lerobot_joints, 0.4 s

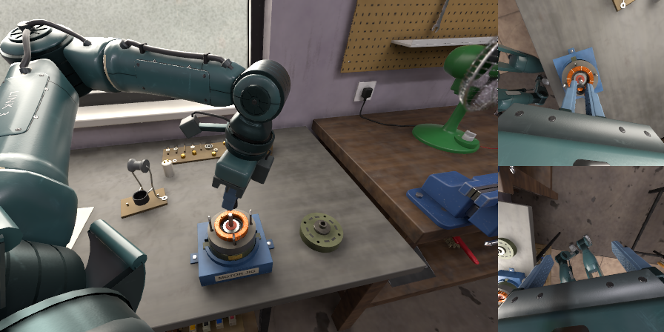R joints 109 65 -84 122 -71 105 -98, 351 -261 233, 1 0 -100, -37 -93 0, 110. L joints 117 53 -105 129 107 -100 -1, 321 233 180, -7 24 -97, 96 26 -1, 17. Torso joints 384. Base. Camera 101 48 475, 66 44 -61, 55 -83 0
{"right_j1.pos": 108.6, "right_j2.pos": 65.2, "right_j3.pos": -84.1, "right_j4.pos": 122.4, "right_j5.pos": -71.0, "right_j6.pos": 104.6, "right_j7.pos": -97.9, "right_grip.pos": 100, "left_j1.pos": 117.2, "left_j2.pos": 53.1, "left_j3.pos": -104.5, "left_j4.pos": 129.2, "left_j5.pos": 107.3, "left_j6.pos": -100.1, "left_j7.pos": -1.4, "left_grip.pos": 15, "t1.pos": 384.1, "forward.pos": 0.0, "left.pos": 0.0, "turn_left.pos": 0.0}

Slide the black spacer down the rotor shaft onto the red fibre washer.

{"right_j1.pos": 108.6, "right_j2.pos": 65.2, "right_j3.pos": -84.1, "right_j4.pos": 122.5, "right_j5.pos": -71.0, "right_j6.pos": 104.6, "right_j7.pos": -97.9, "right_grip.pos": 100, "left_j1.pos": 115.0, "left_j2.pos": 54.6, "left_j3.pos": -105.9, "left_j4.pos": 130.2, "left_j5.pos": 103.9, "left_j6.pos": -98.7, "left_j7.pos": -1.9, "left_grip.pos": 0, "t1.pos": 384.1, "forward.pos": 0.1, "left.pos": 0.0, "turn_left.pos": 0.0}
